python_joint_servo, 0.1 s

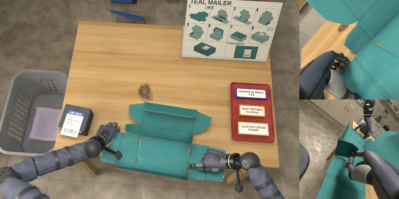R joints 1 54 -15 118 90 -65 -56, 370 -202 774, 3 18 -98, 16 97 19, 0, tips 33 78 94, 29 110 122, 5 41 64, -10 37 59, -22 37 55. L joints 67 61 -99 119 32 -48 61, 475 206 754, 0 0 -100, -95 32 0, 86, tips 13 7 123, 21 -94 125, 4 -93 125, -12 -89 122, -27 -88 110. Torso joints 626. Base. Camera 95 11 2124, 39 3 -92, 5 -100 -1
right.servo_j([0.009, 0.940, -0.269, 2.063, 1.563, -1.142, -0.974])
right.gripper.move(0.000)
right.move_thumb(0.033, 0.078, 0.094)
right.move_index(0.029, 0.110, 0.122)
right.move_middle(0.005, 0.041, 0.064)
right.move_ring(-0.010, 0.037, 0.059)
right.move_little(-0.022, 0.037, 0.055)
left.servo_j([1.177, 1.066, -1.719, 2.069, 0.561, -0.836, 1.071])
left.gripper.move(0.086)
left.move_thumb(0.013, 0.007, 0.123)
left.move_index(0.021, -0.094, 0.125)
left.move_middle(0.004, -0.093, 0.125)
left.move_ring(-0.012, -0.089, 0.122)
left.move_little(-0.027, -0.088, 0.110)
torso.move(0.626)
base.move(0.000, 0.000, 0.000)

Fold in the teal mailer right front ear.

right.servo_j([-0.199, 1.017, -0.114, 2.118, 1.629, -1.053, -1.014])
right.move_thumb(0.033, 0.078, 0.095)
right.move_index(0.030, 0.110, 0.122)
right.move_ring(-0.010, 0.038, 0.059)
right.move_little(-0.022, 0.038, 0.055)
left.servo_j([1.137, 1.068, -1.722, 2.056, 0.488, -0.806, 1.110])
left.gripper.move(0.071)
left.move_thumb(0.015, 0.000, 0.124)
left.move_index(0.021, -0.093, 0.125)
left.move_ring(-0.013, -0.088, 0.122)
left.move_little(-0.027, -0.090, 0.109)
